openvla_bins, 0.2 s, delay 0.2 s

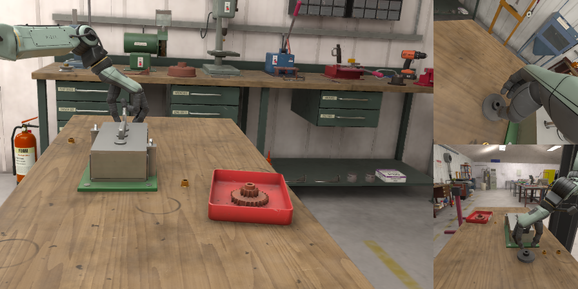R -274 -76 1337, -6 97 26, 99 1 16, 32, tips 20 31 149, 31 82 150, 8 82 150, -13 48 80. Base. Camera 364, 6 -96 -26

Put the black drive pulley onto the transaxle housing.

128 128 128 128 128 128 72 128 128 128 128 128 128 128 128 128 128 128 128 128 128 128
